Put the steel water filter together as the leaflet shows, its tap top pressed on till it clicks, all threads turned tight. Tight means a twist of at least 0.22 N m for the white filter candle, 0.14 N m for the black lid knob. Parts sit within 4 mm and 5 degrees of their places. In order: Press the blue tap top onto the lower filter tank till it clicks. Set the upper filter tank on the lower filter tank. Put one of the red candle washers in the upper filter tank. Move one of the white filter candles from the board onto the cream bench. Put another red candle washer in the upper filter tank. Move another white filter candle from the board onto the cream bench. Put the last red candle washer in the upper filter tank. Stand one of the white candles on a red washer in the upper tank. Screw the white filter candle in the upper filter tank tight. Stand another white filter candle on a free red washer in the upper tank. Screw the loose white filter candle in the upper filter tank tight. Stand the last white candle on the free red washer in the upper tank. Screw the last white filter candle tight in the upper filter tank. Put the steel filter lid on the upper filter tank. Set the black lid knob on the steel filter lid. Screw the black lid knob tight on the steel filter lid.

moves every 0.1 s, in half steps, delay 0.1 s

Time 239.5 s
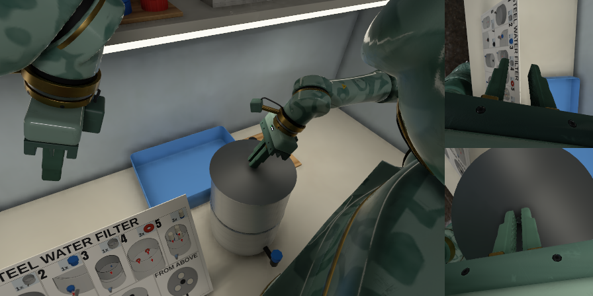C544 R521621363453588497493500600024e616576385 L443568310458591497475492596028e434520247

hold
hold
hold
R502472499
R502442499
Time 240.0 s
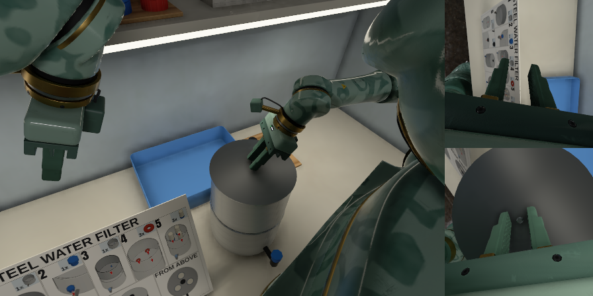C544 R521619363453588496493501600024e616575385 L443568311458590497475492596028e434520247

R500414500
R500396500502500499500
R500386500
R500384500e478450511
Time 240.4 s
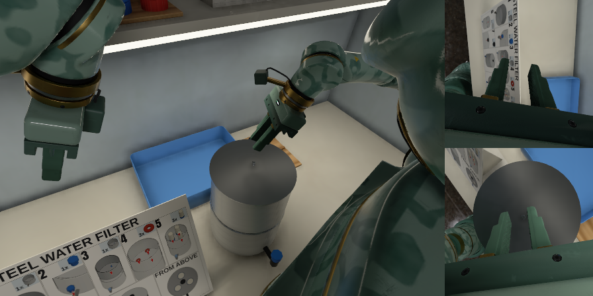C544 R521598363453588497493500600024e613568387 L443568311458590497475492596028e434520247

R500382500e474444509
R500382500
R499386498
R499392498
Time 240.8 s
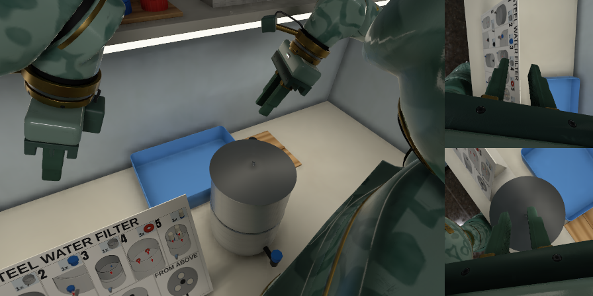C544 R521573363453588496493500600024e607556389 L443568311458590497475492596028e434520247

R500414500
R500440500
R500468500
hold
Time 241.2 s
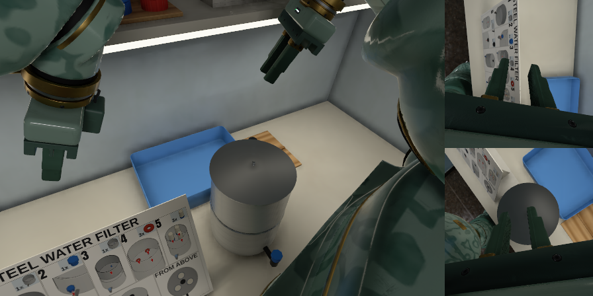C544 R521559363453588496493501600024e603549389 L443568310458590497475492596028e434520247

hold
hold
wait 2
R500506500e498506501 L500506500e500506500
R498518501e497518502 L500518500e498518501
